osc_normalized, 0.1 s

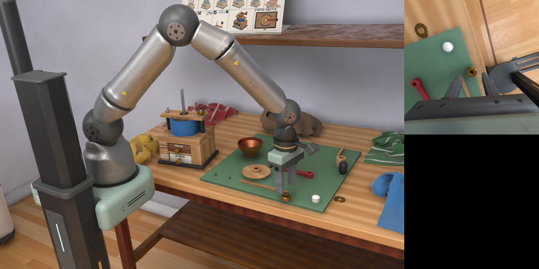R 255 -476 60, 0 0 -100, -97 25 0, 44. Base. Camera -669 -827 649, 76 52 -39, 53 -84 -8

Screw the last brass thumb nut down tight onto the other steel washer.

[0.006, 0.002, -0.064, 0.000, 0.000, 0.000, 0.20, 0.000, 0.000, 0.000]
